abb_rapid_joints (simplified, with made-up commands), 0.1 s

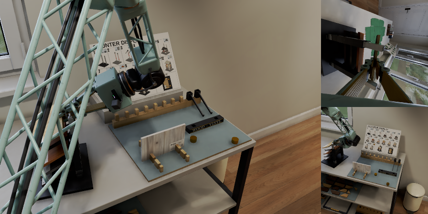R joints 49 35 115 53 81 113, 585 -238 241, 32 84 -44, 9 43 90, 8. Torso joints 43. Base. Camera -311 -94 809, 73 -44 -53, -50 -86 2
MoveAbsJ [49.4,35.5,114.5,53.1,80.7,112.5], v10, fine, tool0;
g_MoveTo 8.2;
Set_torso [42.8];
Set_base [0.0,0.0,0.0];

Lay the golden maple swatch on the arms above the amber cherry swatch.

MoveAbsJ [49.5,36.1,114.7,52.8,79.6,112.1], v100, fine, tool0;
g_MoveTo 0.0;
Set_base [0.0,0.1,0.0];
